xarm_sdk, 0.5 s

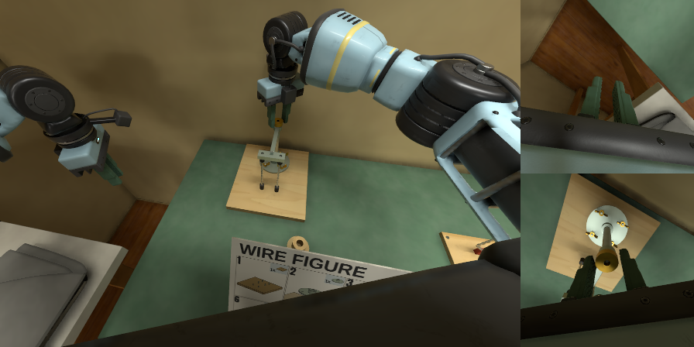R 650 -144 186, 0 0 -100, 32 -95 0, 34. L 538 281 162, -1 0 -100, -99 -17 1, 17. Base. Head -10 52. Camera 201 -13 532, 61 -11 -79, -17 -98 0
right.set_servo_cartesian([650.2, -144.2, 186.5, -179.9, 0.2, 18.9])
right.set_gripper_position(266)
left.set_servo_cartesian([538.4, 280.9, 161.5, 179.3, 0.3, -80.4])
left.set_gripper_position(131)
base.move(0.0, 0.0, 0.0)
head.move(-9.9, 52.0)

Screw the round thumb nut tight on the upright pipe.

right.set_servo_cartesian([650.1, -143.7, 186.4, -179.9, 0.2, 16.7])
right.set_gripper_position(0)
left.set_servo_cartesian([538.4, 280.9, 161.5, 179.3, 0.3, -80.3])
